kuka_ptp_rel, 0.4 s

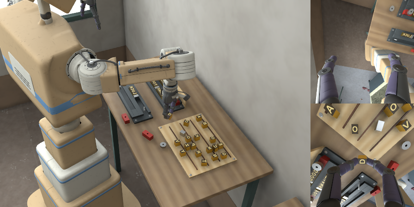R joints 94 32 -118 100 -64 -2 -47, 377 -259 55, 0 -1 -100, -92 -40 0, 16, tips 0 -17 145, 0 16 146. L joints 136 41 -123 118 -74 29 -109, 347 299 276, 0 0 -100, 0 -100 0, 126, tips 0 75 146, 0 -74 147. Torso joints 547. Base. Camera -433 -1168 1239, 46 57 -68, 78 -63 0

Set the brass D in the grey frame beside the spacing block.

R: PTP_REL {A1 2.51, A2 -10.06, A3 -3.90, A4 0.62, A5 4.00, A6 1.65, A7 -27.85}
R: GRIP(1.5)
L: PTP_REL {A1 0.07, A2 0.01, A3 0.00, A4 -0.02, A5 -0.04, A6 0.06, A7 -0.04}
